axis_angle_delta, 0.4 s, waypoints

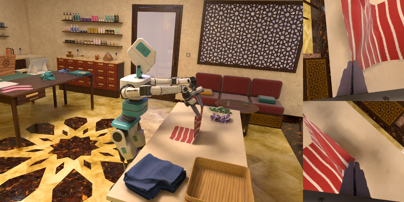R 646 -148 244, 50 27 -82, 61 -78 12, 2. L 644 105 243, 50 -34 -79, -85 -1 -53, 2. Base. Camera 805 -1822 857, -30 90 -30, 94 33 5

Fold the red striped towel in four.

right position: 2.2 -0.2 -1.7; rotation: -0.84 -0.09 -0.54 0.3; gripper: 0.2
left position: 2.1 -0.2 -1.6; rotation: 0.64 0.71 0.28 0.5; gripper: 0.3
base: 0.0 0.0 0.0
